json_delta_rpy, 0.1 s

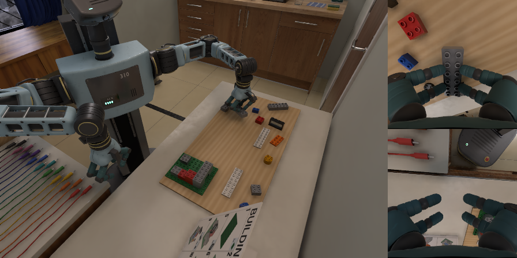R 385 -132 877, 0 0 -100, -50 86 0, 32, tips 19 -24 109, 19 24 109, -19 24 109, -19 -24 109. L 315 471 813, 0 0 -100, -10 -99 0, 20, tips 19 18 109, 19 -18 109, -19 -18 109, -19 18 109. Base. Camera 870 -124 1451, -61 38 -69, 54 84 -2

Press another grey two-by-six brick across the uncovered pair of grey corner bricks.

{"left": {"position": {"x": 7.7, "y": -25.2, "z": 1.4}, "rotation": {"roll": 0.0, "pitch": 0.0, "yaw": -3.7}, "grip": 0.04}}
